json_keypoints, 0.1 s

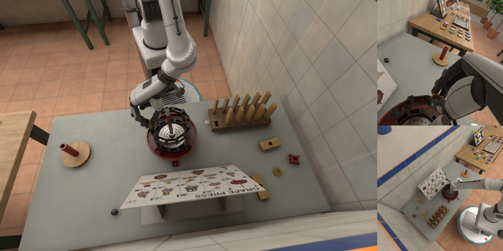R 564 -199 198, 23 -11 -97, -31 -95 4, 6, tips 22 52 176, 34 79 178, 9 80 178, -14 61 79, -31 59 72. Base. Camera 945 -193 806, -44 19 -88, 39 92 0
{"arm": {"points": [536.0, -185.0, 313.8, 567.6, -186.3, 197.3, 559.4, -211.2, 198.3], "thumb": [21.6, 51.9, 176.0], "index": [33.6, 79.0, 177.8], "middle": [8.6, 80.0, 177.6], "ring": [-14.0, 61.4, 79.2], "little": [-31.0, 59.3, 71.9]}, "base": [0.0, 0.0, 0.000]}

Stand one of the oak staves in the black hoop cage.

{"arm": {"points": [536.4, -184.9, 313.5, 568.2, -185.4, 197.0, 559.5, -211.9, 198.0], "thumb": [21.6, 50.8, 176.1], "index": [33.6, 80.5, 177.9], "middle": [8.7, 81.5, 177.6], "ring": [-14.2, 61.7, 78.8], "little": [-30.1, 58.8, 72.7]}, "base": [0.0, -0.1, 0.000]}
